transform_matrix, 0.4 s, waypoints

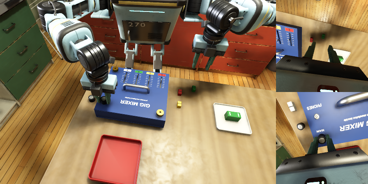R 620 -150 906, -1 1 -100, 12 99 1, 26. L 474 226 975, 0 -1 -100, 14 99 -1, 42. Base. Camera 1013 -10 1420, -65 -2 -76, -5 100 2
right matrix: -0.993 0.119 -0.014 0.620 0.118 0.993 0.008 -0.150 0.015 0.007 -1.000 0.906; gripper: 0.026
left matrix: -0.990 0.138 -0.003 0.474 0.138 0.990 -0.009 0.226 0.001 -0.009 -1.000 0.975; gripper: 0.042
base: 0.000 0.000 0.000

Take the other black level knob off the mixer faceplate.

right matrix: -0.993 0.115 -0.013 0.620 0.115 0.993 0.009 -0.150 0.014 0.007 -1.000 0.922; gripper: 0.000
left matrix: -0.992 0.128 -0.015 0.474 0.128 0.992 -0.005 0.226 0.014 -0.007 -1.000 0.975
